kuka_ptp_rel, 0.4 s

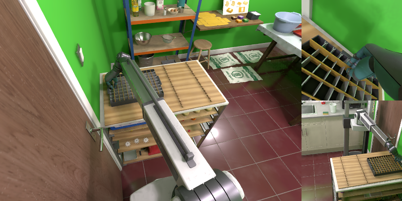R joints -14 86 318 35 -83 -84, 795 296 943, -2 -3 -100, -8 100 -3, 0, tips 14 39 122, 24 53 121, 5 54 123, -8 28 64, -18 30 56. Torso joints 698. Base. Head -10 50. Camera 30 159 1673, 63 -11 -77, -17 -99 0

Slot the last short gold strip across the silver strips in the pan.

GRIP(6.3)
SET_thumb({thumb_x -0.2, thumb_y -3.8, thumb_z 0.4})
SET_index({index_x 0.0, index_y 3.9, index_z 1.0})
SET_middle({middle_x 0.0, middle_y 3.5, middle_z 0.2})
